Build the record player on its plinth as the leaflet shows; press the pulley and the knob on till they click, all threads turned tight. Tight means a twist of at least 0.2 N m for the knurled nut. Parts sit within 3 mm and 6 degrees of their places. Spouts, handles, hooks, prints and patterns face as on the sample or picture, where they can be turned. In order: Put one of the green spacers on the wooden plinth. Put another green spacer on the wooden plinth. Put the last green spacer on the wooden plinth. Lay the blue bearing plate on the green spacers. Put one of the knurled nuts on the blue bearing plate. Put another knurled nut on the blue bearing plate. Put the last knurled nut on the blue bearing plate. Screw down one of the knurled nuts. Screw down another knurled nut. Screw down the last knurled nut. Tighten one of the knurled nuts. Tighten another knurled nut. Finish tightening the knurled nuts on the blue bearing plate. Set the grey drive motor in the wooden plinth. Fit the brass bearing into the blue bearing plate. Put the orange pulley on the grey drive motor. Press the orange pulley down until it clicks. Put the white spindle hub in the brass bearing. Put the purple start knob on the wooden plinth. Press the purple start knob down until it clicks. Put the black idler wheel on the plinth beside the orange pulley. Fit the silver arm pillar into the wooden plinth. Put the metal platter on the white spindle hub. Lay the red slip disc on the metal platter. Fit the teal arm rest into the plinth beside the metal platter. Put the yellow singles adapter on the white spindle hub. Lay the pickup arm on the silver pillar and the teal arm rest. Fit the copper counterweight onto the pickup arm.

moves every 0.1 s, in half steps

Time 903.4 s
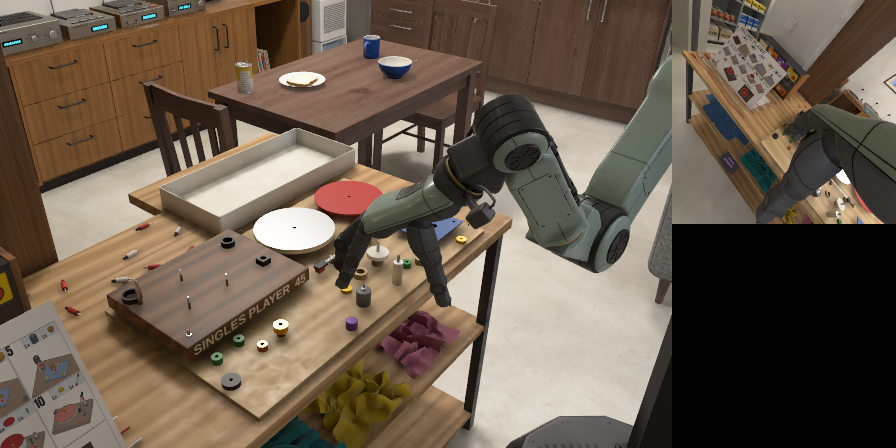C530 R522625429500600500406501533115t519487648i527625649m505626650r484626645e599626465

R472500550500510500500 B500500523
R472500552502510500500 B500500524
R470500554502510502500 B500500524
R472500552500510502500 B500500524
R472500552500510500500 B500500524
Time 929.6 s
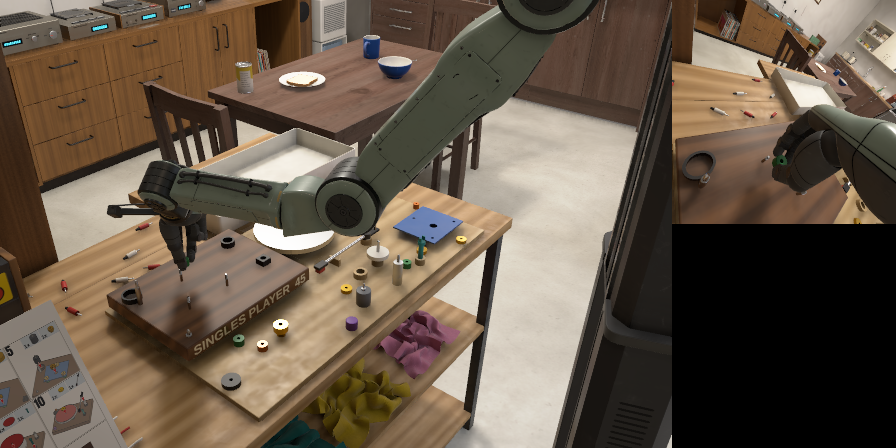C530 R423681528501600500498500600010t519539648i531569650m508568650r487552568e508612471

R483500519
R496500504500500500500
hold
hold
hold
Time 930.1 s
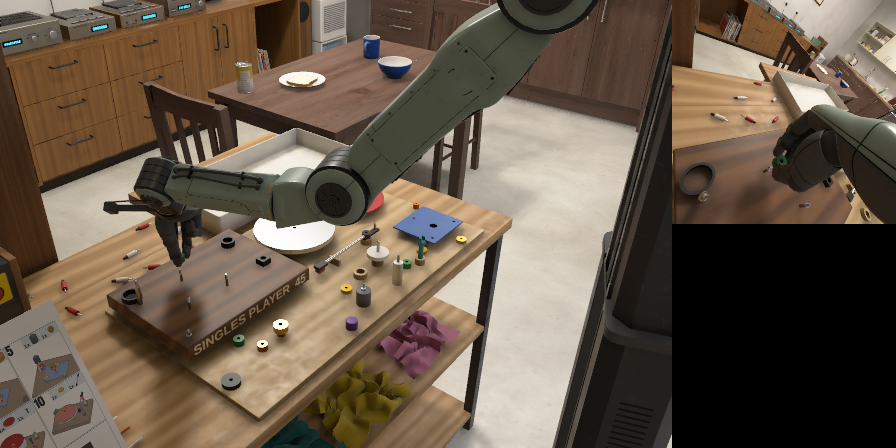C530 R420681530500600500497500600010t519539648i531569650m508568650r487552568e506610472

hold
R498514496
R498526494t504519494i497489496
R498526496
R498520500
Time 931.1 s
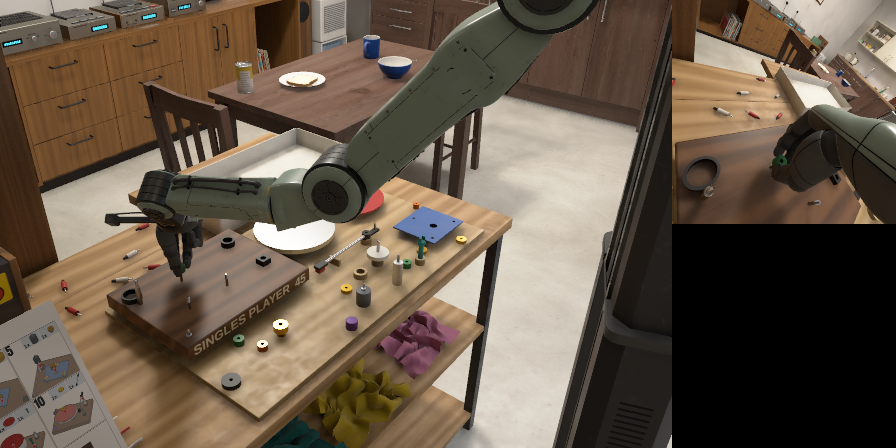C530 R420687530500600500497500600010t520539649i531569650m507568650r487552568e504609473

R500514500
R500526500
R500530500
R500526500
R500514500
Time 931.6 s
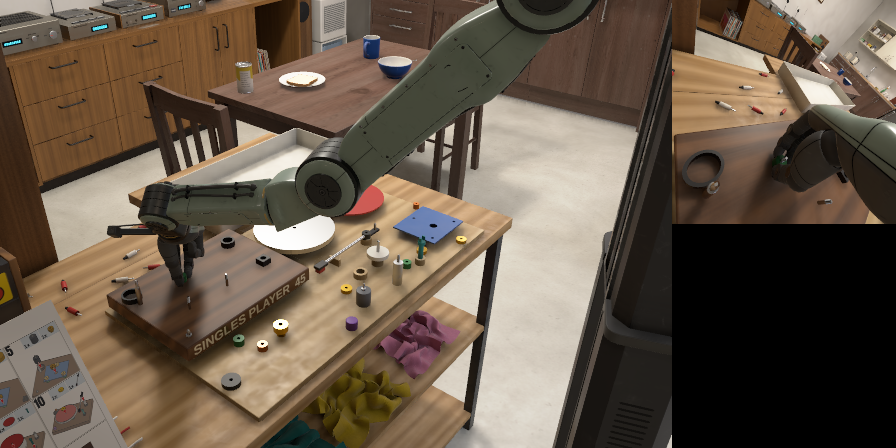C530 R420693530501600500497500600010t520539649i531569650m507568650r487552568e502607473

hold
hold
Rt502515496i498491497m500494497
R500500500t500505499i499497499m500498499
Rt500499500i500501500m500501500
hold
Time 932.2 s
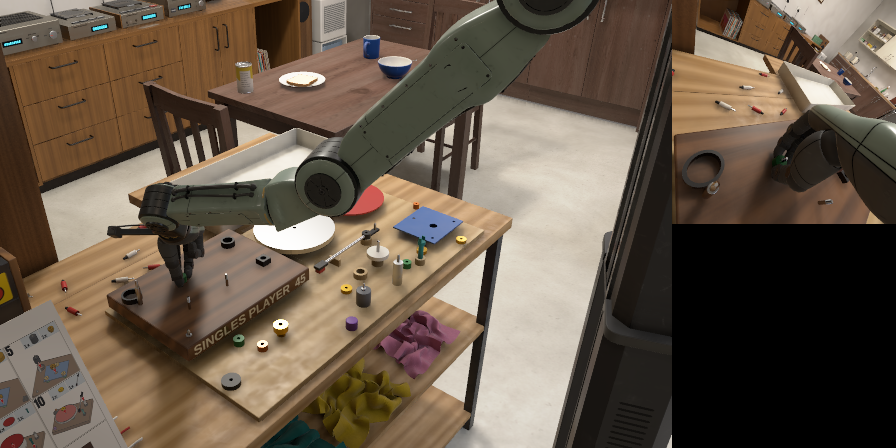C530 R420693530500600500498500600012t520538649i531570650m508569650r487552568e502607473

Rt500499500m500501500
Ri500501500
Rt500497500i500503500m500503500
R500496500t500493500i500508500m500509500r500498503
R500476500t500489499i500513499m500514499r500499506
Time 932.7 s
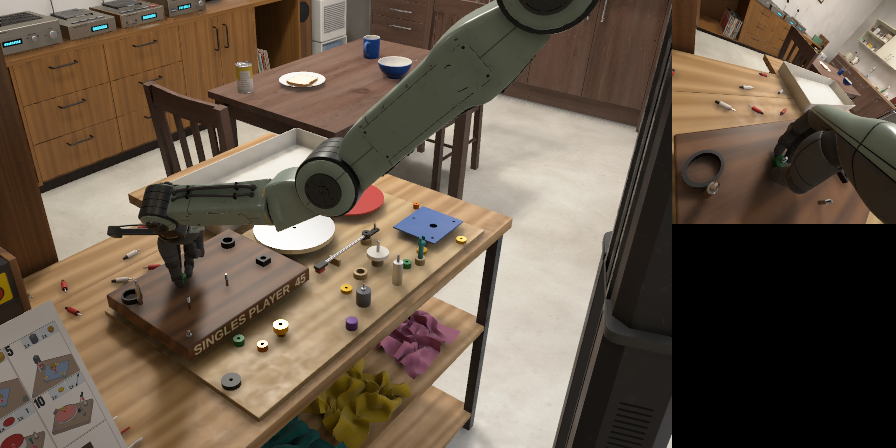C530 R420693530500600500498500600020t519534649i531575650m508573650r487551568e502607473

R504456494502502502500t500489500i500512500m500513500r500499506
R524454474502516502500i500508500m501509500r500499506
R545466453500530500500t500497500r500498505
R558480440498540498500t500501500r500498505
R565494432498544498500t500501500
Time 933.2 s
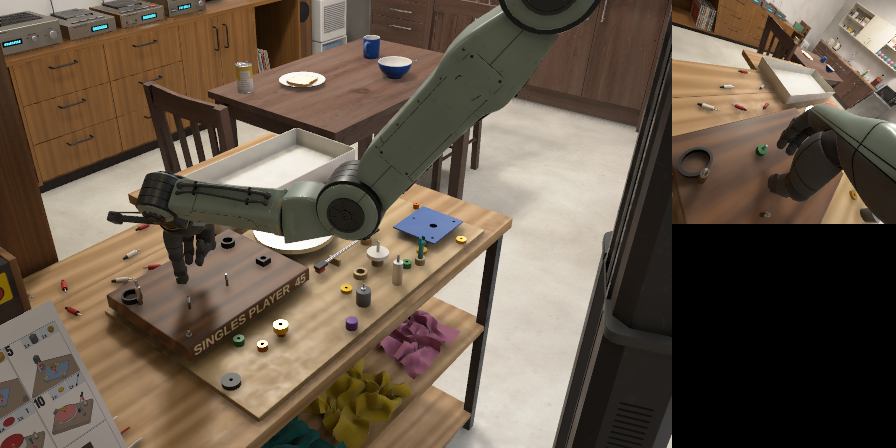C530 R429683521499600500517500598043t519524649i531587650m508587650r487549578e510614467

R565500430500546498500
R565502428500546498500
R567504431498546498500
R567512433498546498500
R559526438498542498500
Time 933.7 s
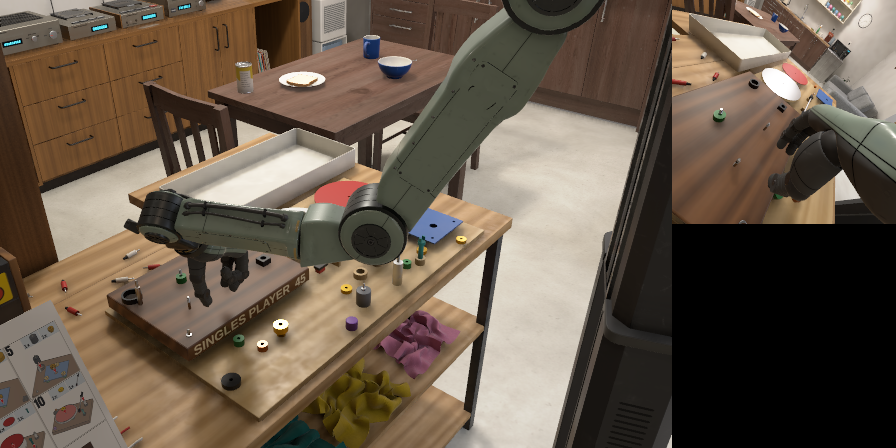C530 R447684502499600501557500582043t519525649i531587650m508587650r487548580e518620460

R550540447498534498500
R532546466498522498500
R515544485498510498500
R504526496500504498500
hold
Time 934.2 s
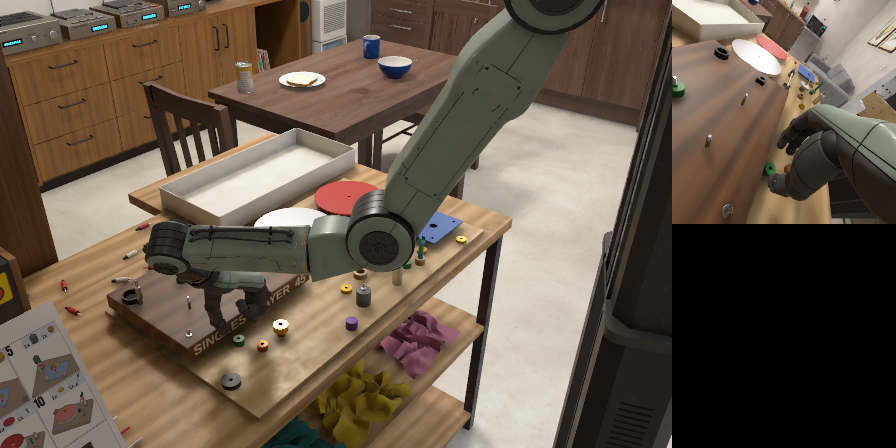C530 R455694494500600501571500570043t519525649i531587650m508587650r487548580e520621458

hold
hold
R500516500t500504500i500496500m500497500
R500532498t500505500i500495500m500495500
R502536498t500505500i500495500
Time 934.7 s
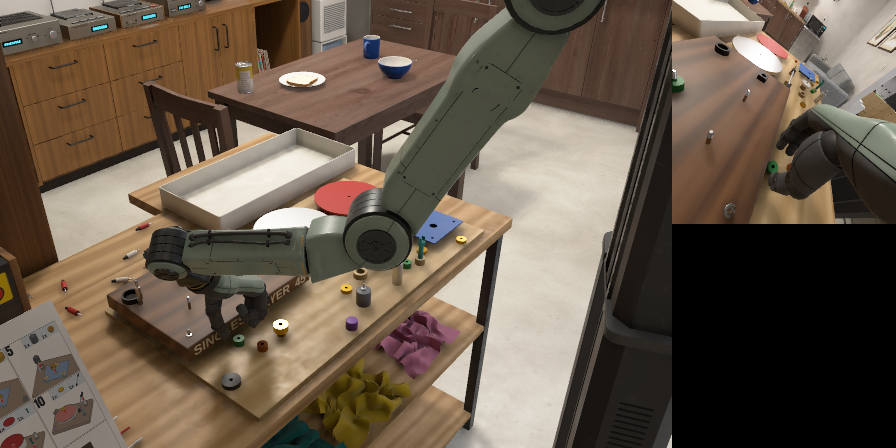C530 R455698494500600500571500570037t520528649i531584650m508585650r487548580e518620458

R500532500t500504500i500495500m500495500
R500526500t500504500i500495500m500495500
R500520500t500504500i500495500m500495500
R500512500498500500500t500504500i500495500m500495500
Rt500504500i500495500m500495500
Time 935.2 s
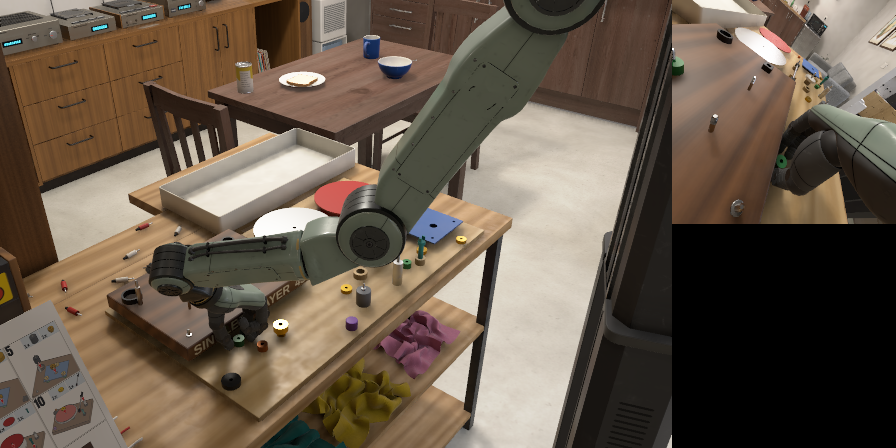C530 R455704494500600500571500570023t520534649i531576650m508577650r487548580e516619458

Rt500504500i500495500m500495500
R502502500t500505500i500495500m500495500
Rt500505500i500494500m500495500
Rt500506500i500494500m500495500
Rt500503499i500499500m500499500
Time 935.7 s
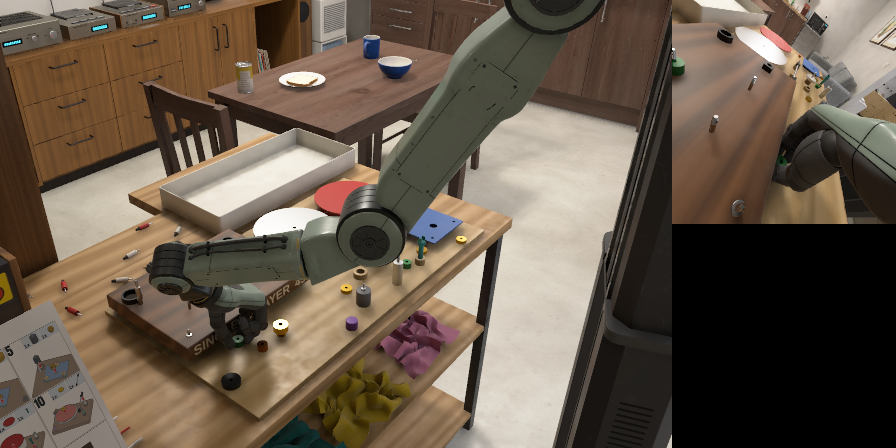C530 R455704494500600500571500570013t520537650i531569651m509570650r487548580e516619458

Rt500510497i499497498m499497498r500500499
Rt501517495i498494497m499494497r500500496
Rt502522493i498491497m499492496
R502496500i498491497r500500496
R502472500i498490497m500491496r500500497
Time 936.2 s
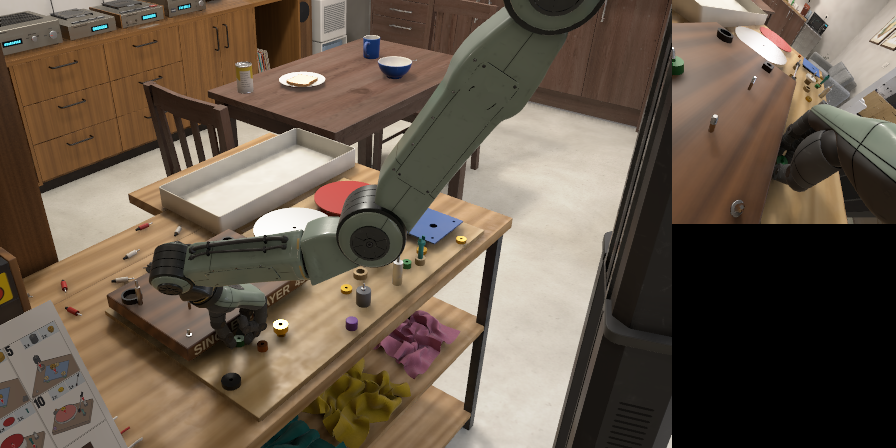C530 R455704494500600500571500570010t520540649i531569650m508570650r487548575e517619458

R496446502500498500500i498489496r500500497
R481428509500488500500r500501497
R465420518500476500500r500501497
R446430528502462500500
R431446537502450500500i498490496r500501497
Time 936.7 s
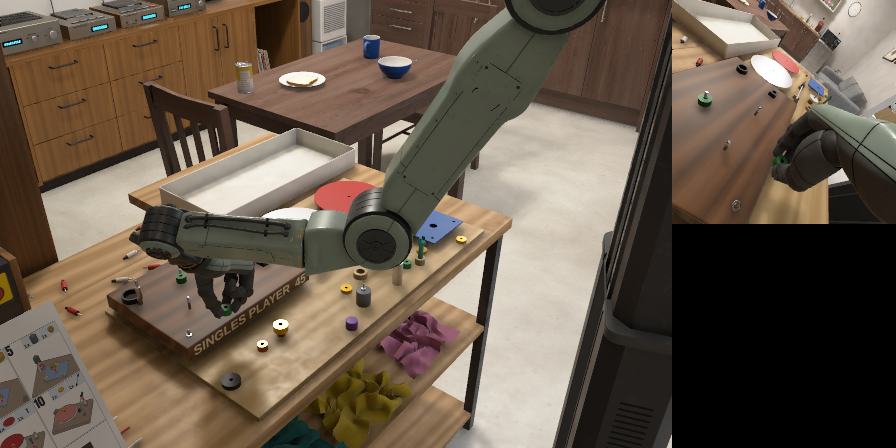C530 R448686497500600500558500582010t520540649i531568650m508570650r487549571e518620458

R423466541500444500500
R425482539500446500500
R440494530502456500500r500502499
R456496523502468502500
R477500512502482502500
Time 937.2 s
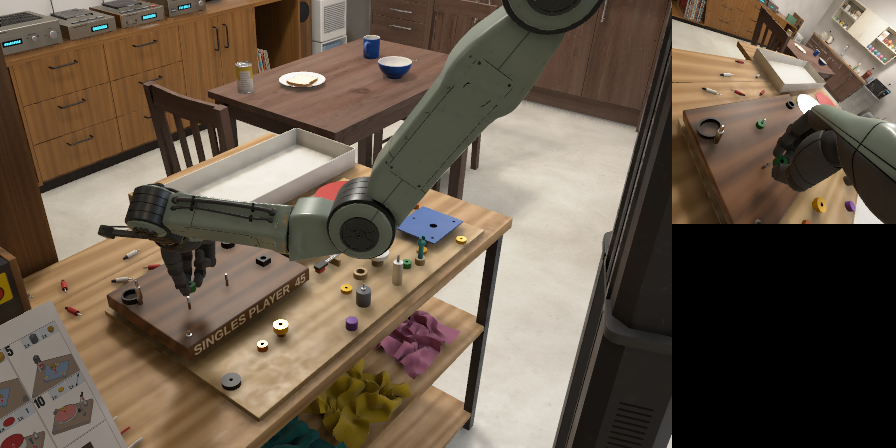C530 R430681506501600500517500599010t520540649i531568650m508570650r487552568e513617461

hold
hold
hold
R500514500
R500528498
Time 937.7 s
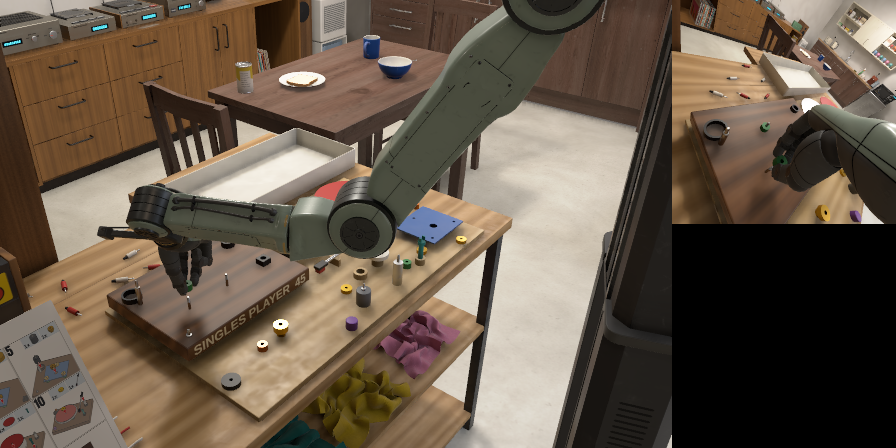C530 R429682507500600500514500599010t520540649i531568650m508570650r487552568e513617461

R500528498
R500518500
R500508500
R500502500
hold
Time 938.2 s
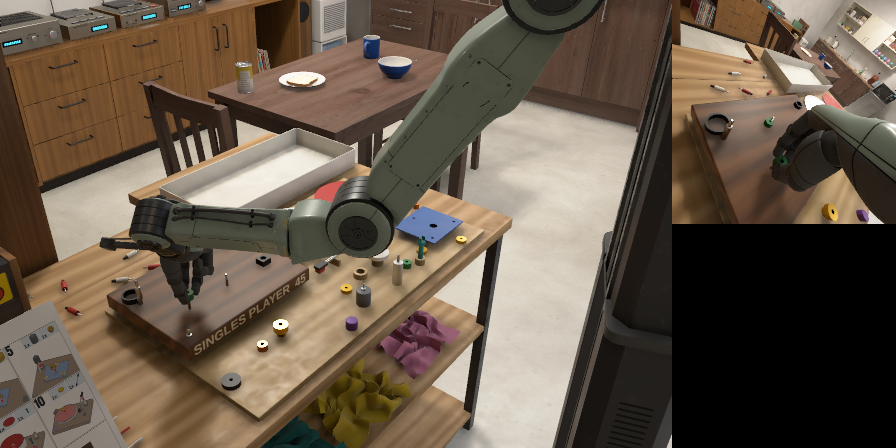C530 R429687507500600500515500599010t520540649i531568650m508570650r487552568e513617461

hold
R500514500
R500530500
R500532500
R500524500
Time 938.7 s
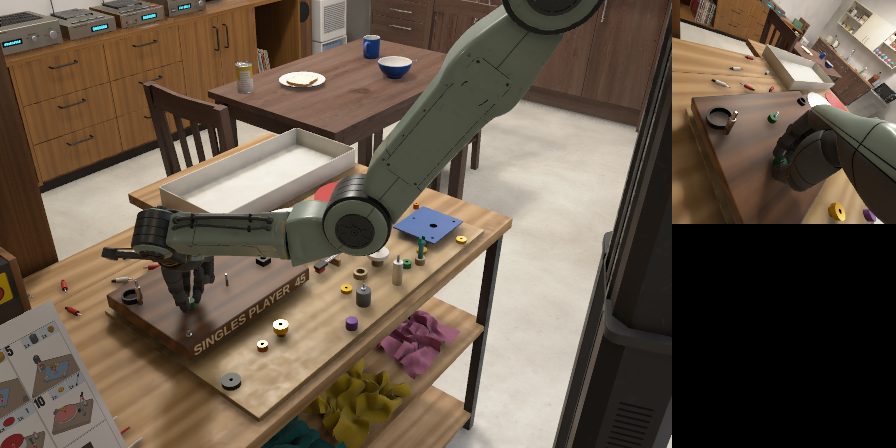C530 R429692507500600500515500599010t520540649i531568650m508570650r487552568e512616461

R500514500
hold
hold
Rt501510497i499495498m500495498
R500500500t499500500i500499500m500499500
Rt500499500i500501500m500501500
